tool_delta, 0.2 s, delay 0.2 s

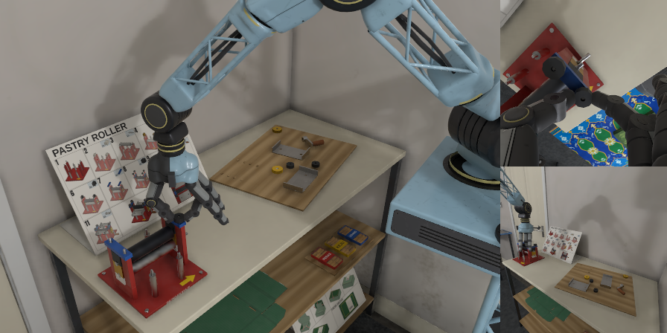R -175 693 915, 1 100 0, 100 -1 8, 18, tips 0 -23 175, 30 99 175, 0 19 177, -30 106 171. Camera 1707, 0 52 85, 100 1 0

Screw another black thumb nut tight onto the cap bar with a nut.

R507506477500500496501t500499500i500500500m500500500r500500500
